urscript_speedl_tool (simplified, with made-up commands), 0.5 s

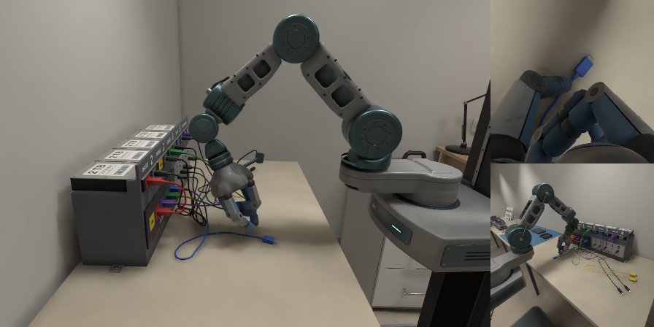R 28 391 680, 46 87 -18, -35 0 -94, 8, tips 0 -14 158, -23 0 95, 0 14 158, 16 0 125. Base. Camera 434, 1 33 95, 100 -3 0

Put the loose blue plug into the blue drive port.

speedl(in_tool([0.006, 0.004, 0.064, -0.02, 0.00, 0.03]), a=5)
rq_move(241)
set_thumb([0.000, 0.000, 0.000])
set_index([0.000, 0.000, 0.000])
set_middle([0.000, 0.000, 0.000])
set_ring([0.000, 0.000, 0.000])
set_base([0.000, 0.000, 0.000])
